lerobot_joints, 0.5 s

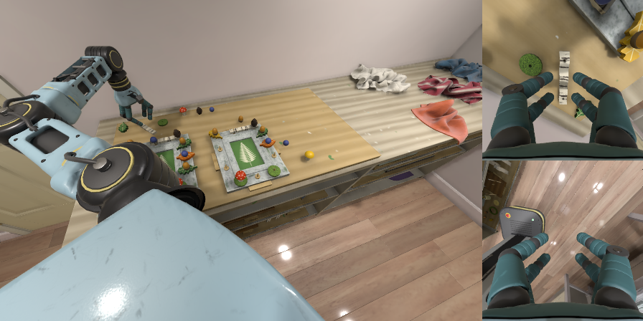R joints 101 105 -89 132 -85 100 -74, 307 -397 970, 0 0 -100, 19 -98 0, 40, tips 18 -28 131, 19 28 131, -19 28 131, -19 -28 131. L joints 98 116 -93 72 86 -93 -31, 180 722 918, 1 -1 -100, -98 -22 0, 28, tips 18 22 131, 19 -22 131, -19 -22 131, -19 22 131. Torso joints 653. Base. Head 46 53. Camera 102 54 1345, 42 43 -80, 72 -69 0
{"right_j1.pos": 100.8, "right_j2.pos": 105.2, "right_j3.pos": -89.2, "right_j4.pos": 131.5, "right_j5.pos": -84.6, "right_j6.pos": 100.0, "right_j7.pos": -73.9, "right_grip.pos": 36, "right_thumb_x.pos": 18.3, "right_thumb_y.pos": -28.0, "right_thumb_z.pos": 131.0, "right_index_x.pos": 18.6, "right_index_y.pos": 28.1, "right_index_z.pos": 130.7, "right_middle_x.pos": -18.6, "right_middle_y.pos": 28.3, "right_middle_z.pos": 131.0, "right_ring_x.pos": -18.6, "right_ring_y.pos": -28.3, "right_ring_z.pos": 131.0, "left_j1.pos": 98.4, "left_j2.pos": 115.8, "left_j3.pos": -93.4, "left_j4.pos": 72.2, "left_j5.pos": 86.0, "left_j6.pos": -93.2, "left_j7.pos": -30.9, "left_grip.pos": 25, "left_thumb_x.pos": 18.1, "left_thumb_y.pos": 22.3, "left_thumb_z.pos": 131.1, "left_index_x.pos": 18.6, "left_index_y.pos": -21.5, "left_index_z.pos": 130.9, "left_middle_x.pos": -18.6, "left_middle_y.pos": -21.6, "left_middle_z.pos": 130.8, "left_ring_x.pos": -18.6, "left_ring_y.pos": 22.3, "left_ring_z.pos": 130.8, "t1.pos": 653.3, "forward.pos": 0.0, "left.pos": 0.0, "turn_left.pos": 0.0, "pan.pos": 46.0, "tilt.pos": 53.2}

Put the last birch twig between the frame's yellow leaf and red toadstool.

{"right_j1.pos": 100.8, "right_j2.pos": 105.1, "right_j3.pos": -89.2, "right_j4.pos": 131.6, "right_j5.pos": -84.7, "right_j6.pos": 100.1, "right_j7.pos": -73.8, "right_grip.pos": 36, "right_thumb_x.pos": 18.3, "right_thumb_y.pos": -27.8, "right_thumb_z.pos": 131.1, "right_index_x.pos": 18.6, "right_index_y.pos": 28.2, "right_index_z.pos": 130.6, "right_middle_x.pos": -18.6, "right_middle_y.pos": 28.4, "right_middle_z.pos": 130.9, "right_ring_x.pos": -18.6, "right_ring_y.pos": -28.4, "right_ring_z.pos": 130.9, "left_j1.pos": 98.2, "left_j2.pos": 114.3, "left_j3.pos": -94.5, "left_j4.pos": 68.0, "left_j5.pos": 86.0, "left_j6.pos": -91.3, "left_j7.pos": -34.6, "left_grip.pos": 26, "left_thumb_x.pos": 18.0, "left_thumb_y.pos": 22.7, "left_thumb_z.pos": 131.1, "left_index_x.pos": 18.6, "left_index_y.pos": -22.1, "left_index_z.pos": 131.0, "left_middle_x.pos": -18.6, "left_middle_y.pos": -22.2, "left_middle_z.pos": 130.9, "left_ring_x.pos": -18.6, "left_ring_y.pos": 22.5, "left_ring_z.pos": 130.6, "t1.pos": 653.3, "forward.pos": 0.0, "left.pos": 0.2, "turn_left.pos": 0.0, "pan.pos": 46.0, "tilt.pos": 53.2}
